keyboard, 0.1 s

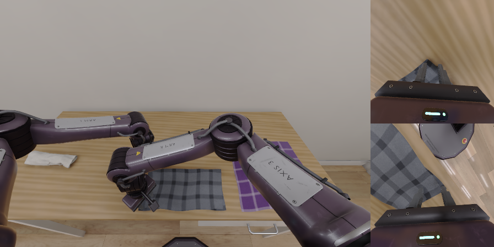R -160 624 176, 1 100 0, -58 0 -81, 45. L -163 622 324, 0 100 0, 73 0 69, 28. Base. Head 0 45. Camera 1480, 0 71 70, 100 0 0

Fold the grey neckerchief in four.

R> a1 w1 q3 z4 L> s1 q4 x3
